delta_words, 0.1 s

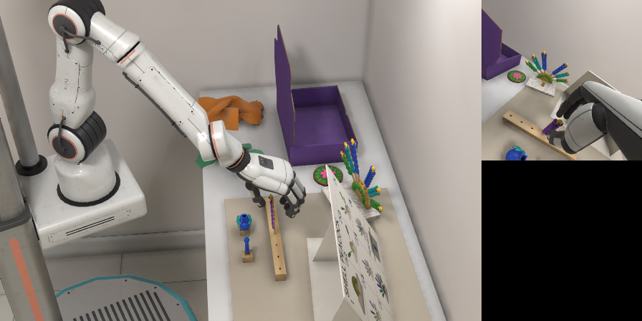R 44 1281 1362, 4 100 8, 100 -4 7, 40, tips 30 37 177, 29 93 178, 6 102 178, -17 103 172, -39 106 155. Base. Camera 1440, -2 64 77, 100 3 0

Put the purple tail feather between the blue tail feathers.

R right 0 close 11t499516500i501490499l500500500 B500500500
